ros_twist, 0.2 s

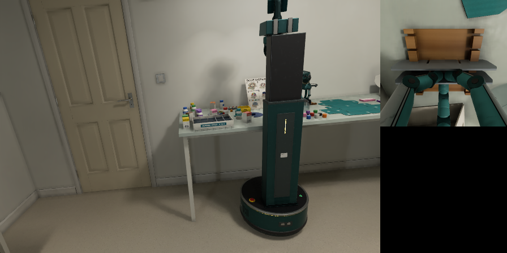R 477 -461 896, 0 0 -100, -81 59 0, 5, tips 0 -10 153, 10 6 153, -10 6 154. Base. Camera -1547 612 1396, 95 1 -31, -2 -100 -9

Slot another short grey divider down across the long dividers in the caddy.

twist: {linear: {x: 0.000, y: -0.001, z: -0.002}, angular: {x: 0.00, y: 0.00, z: 0.00}}
gripper: {position: 0.000}
thumb: {thumb_x: 0.000, thumb_y: -0.001, thumb_z: -0.007}
index: {index_x: -0.019, index_y: -0.009, index_z: -0.010}
middle: {middle_x: 0.014, middle_y: -0.008, middle_z: -0.012}
cmd_vel: {linear: {x: 0.000, y: 0.000}, angular: {z: 0.00}}
